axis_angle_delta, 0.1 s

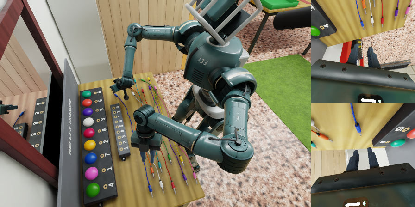R 512 -265 95, 33 -62 -71, 89 46 0, 24. L 443 328 238, 5 37 -93, -87 47 14, 25. Base. Camera 511 611 930, -20 -61 -76, -96 29 2

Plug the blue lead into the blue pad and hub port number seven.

right position: 0.0 0.0 -0.9
left position: 0.6 2.0 -4.7; rotation: 0.53 -0.32 0.79 9.5
base: 0.0 0.0 0.0
